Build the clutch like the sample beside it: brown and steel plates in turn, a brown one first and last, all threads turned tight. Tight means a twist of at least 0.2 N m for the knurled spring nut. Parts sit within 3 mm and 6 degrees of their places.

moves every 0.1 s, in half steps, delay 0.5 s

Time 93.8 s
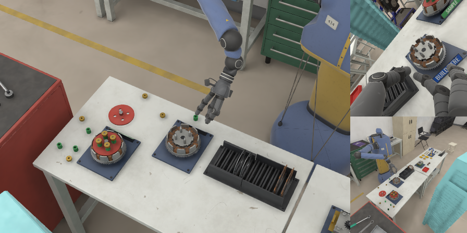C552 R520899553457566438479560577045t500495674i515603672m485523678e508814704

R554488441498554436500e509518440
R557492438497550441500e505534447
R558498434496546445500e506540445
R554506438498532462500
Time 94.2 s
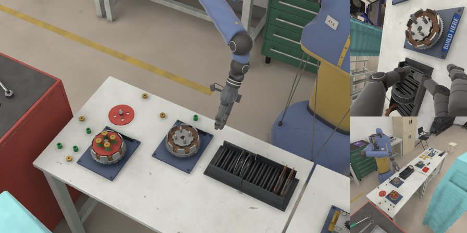C552 R530896542469581450533558574045t500495674i515603672m485523678e511808683

R545514449498514480500
R531514466
hold
R504496498499500502500
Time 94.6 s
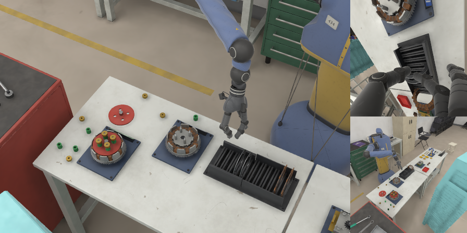C552 R543894528491590457580532551045t500495674i515603672m485523678e514810668

hold
hold
hold
hold
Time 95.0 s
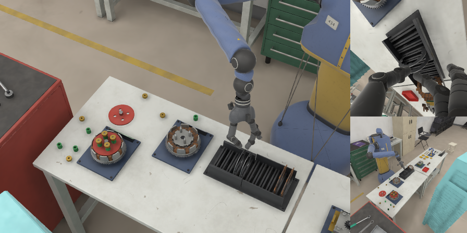C552 R551897519499591458589520542045t500495674i515603672m485523678e516815658

R504498498
hold
R503498500
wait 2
R499514492502500501500
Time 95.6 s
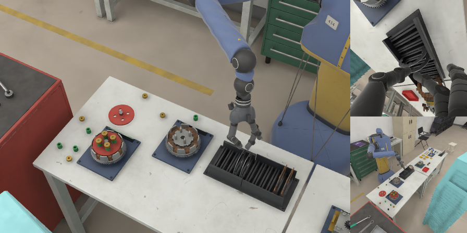C552 R551897519499590457589521541045t500495674i515603672m485523678e516815657

R494530485503500503500
R493534484
R493530486502500501500
R496526489
R498522493
R500514497
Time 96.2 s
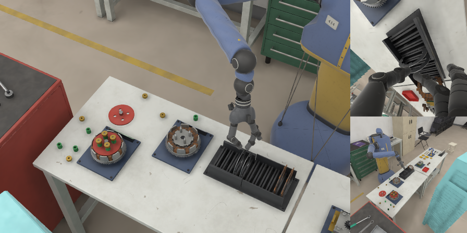C552 R550899518499591457589521541045t500495674i515603672m485523678e516816656

hold
hold
hold
Rt500510494m500484495
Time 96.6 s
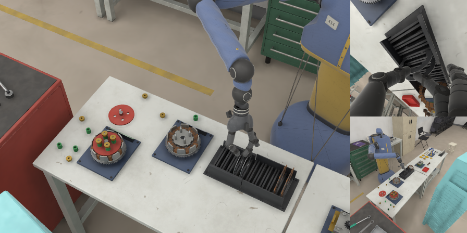C552 R548906515498591459588521542045t500495674i515603672m485523678e517820653

Rm500483494
Rm500483494
Rt500506495m500483492
R503496500t500507495
